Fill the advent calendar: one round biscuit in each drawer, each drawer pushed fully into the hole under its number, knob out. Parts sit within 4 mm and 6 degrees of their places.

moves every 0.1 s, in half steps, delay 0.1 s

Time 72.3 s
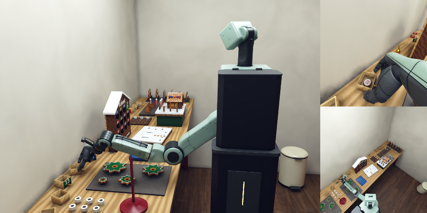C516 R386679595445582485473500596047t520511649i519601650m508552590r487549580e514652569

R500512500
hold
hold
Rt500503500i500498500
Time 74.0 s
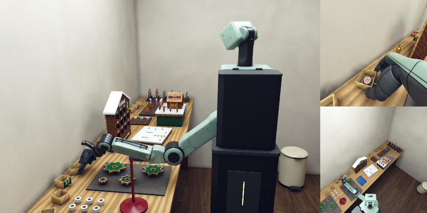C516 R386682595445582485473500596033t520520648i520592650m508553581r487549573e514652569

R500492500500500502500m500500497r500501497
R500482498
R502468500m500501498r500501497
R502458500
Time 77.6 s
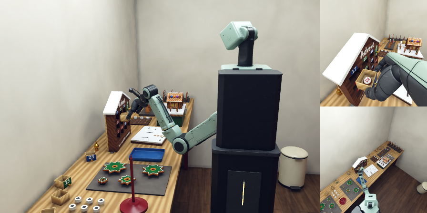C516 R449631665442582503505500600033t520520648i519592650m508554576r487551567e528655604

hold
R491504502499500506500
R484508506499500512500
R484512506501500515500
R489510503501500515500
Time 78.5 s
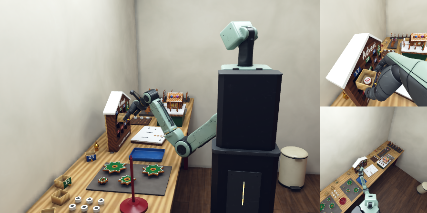C516 R444634666432574503504500600033t520520648i519592650m508554576r487551567e532659603

R495502505500500498500
R493498504499500494500
R487494501498502489500
R482492500499506485500
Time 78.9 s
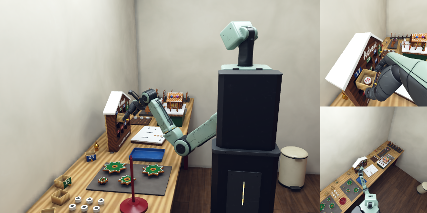C516 R443634667435576503505500600033t519520648i519591650m508554576r487551567e531658604

R476492496499512487500
R474494496500514492500
R474494496501512496500
R478496497500510498500
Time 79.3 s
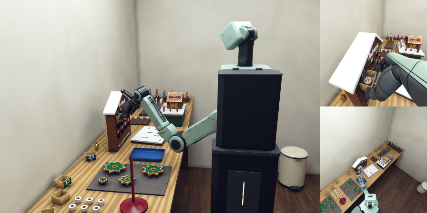C516 R437633667442581508513500599033t519520648i519591650m508554576r487551567e524651603

R488498497500506500500
R496500499
hold
hold
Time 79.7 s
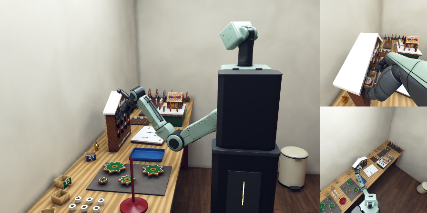C516 R435633667442581510517500599033t519520648i519591650m508554576r487551567e521649601

Rt502515498i502486498r500501500
Rt501505500i501495500r500501500
Rt500499500i500501500r500499500
Rr500499500
Ri500501500
Rt500499500
Rt500497500i500503500
Rt500495500i500505500m500499504r500499504
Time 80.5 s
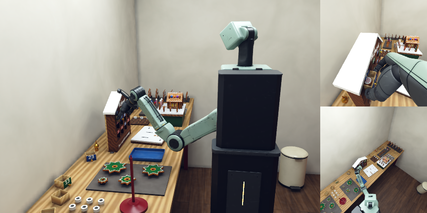C516 R435632667442581510517500599037t519518649i519594650m508554576r487551567e521649602

Rm500499508r500499506
Rt500498500i500502500m500498509r500497508
Rm500500507r500499507
R511500498m500500505r500499506
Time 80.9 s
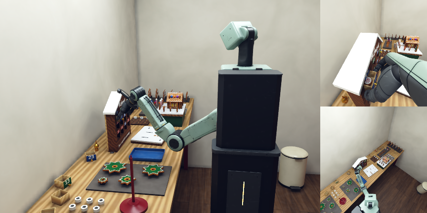C516 R435632667442581510517500599042t519514649i519598650m508552585r487548575e521649602

R522498495498498500500
R529494493490492500500m500500502r500500502
R530490489484486498500
R517494480488488499500
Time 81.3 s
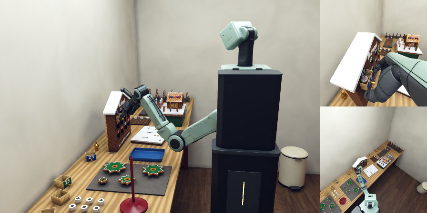C516 R440632665442581503513505599043t519514649i519598650m508552589r487548579e523650603

R501498469
R487500468m500500501
R481498477
R478500490
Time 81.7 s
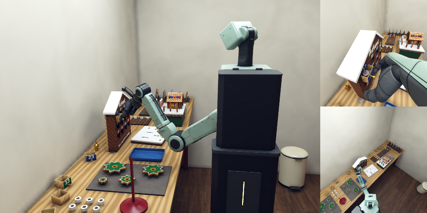C516 R439631659442581498509508599043t519514649i519598650m508552589r487548579e523650603

R476500498
R477500501
R479498501
R483498502
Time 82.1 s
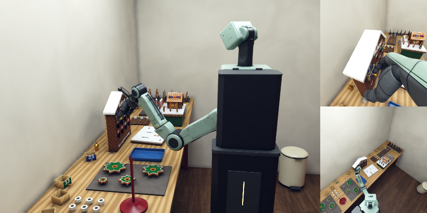C516 R434631658442582498509509599043t519514649i519598650m508552590r487548579e520648601

R487500503
hold
hold
R504500499
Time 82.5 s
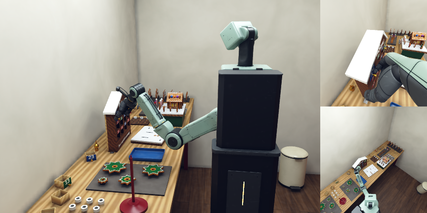C516 R432631659442582498509509599042t519514649i519598650m508552590r487548579e519647601

R513500497
R526500496
R534500494
R530500495
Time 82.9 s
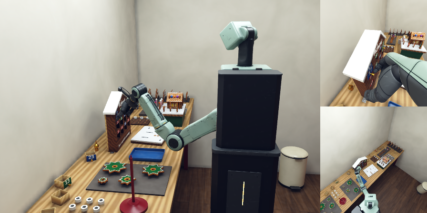C516 R436631658442581498509508599042t519514649i519598650m508552590r487548579e520648601

R519498497
R509500498
hold
hold
